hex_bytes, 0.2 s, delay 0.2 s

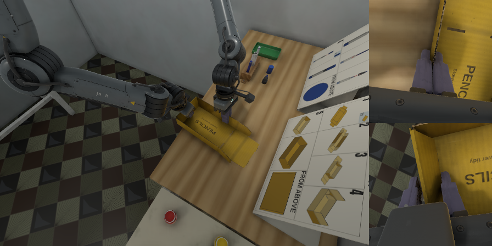R -11 619 456, 23 91 35, 76 6 -65, 33. L 152 617 412, 16 97 -18, -64 -4 -77, 5. Base. Camera 1445, -3 84 54, 100 4 0

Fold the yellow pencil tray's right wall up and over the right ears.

7FC8097C683F9BD816A7A800800800800800800FFF800800800
